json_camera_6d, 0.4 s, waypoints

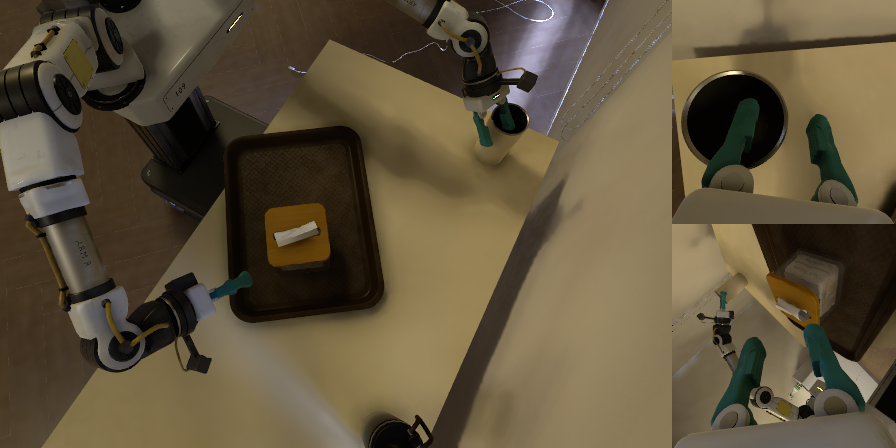R -161 97 703, 64 -29 71, -63 33 70, 36. L 314 -181 861, 43 76 49, -79 58 -21, 44. Camera 879, 0 -34 -94
{"right": {"position": [-0.161, 0.097, 0.703], "rotation": [0.442, 0.896, -0.029, -0.632, 0.335, 0.699], "gripper": 0.036}, "left": {"position": [0.314, -0.181, 0.861], "rotation": [0.446, 0.297, -0.844, -0.786, 0.582, -0.211], "gripper": 0.044}}

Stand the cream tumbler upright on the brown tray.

{"right": {"position": [-0.161, 0.097, 0.703], "rotation": [0.443, 0.896, -0.029, -0.632, 0.335, 0.699], "gripper": 0.036}, "left": {"position": [0.315, -0.179, 0.863], "rotation": [0.446, 0.296, -0.845, -0.785, 0.583, -0.210], "gripper": 0.004}}
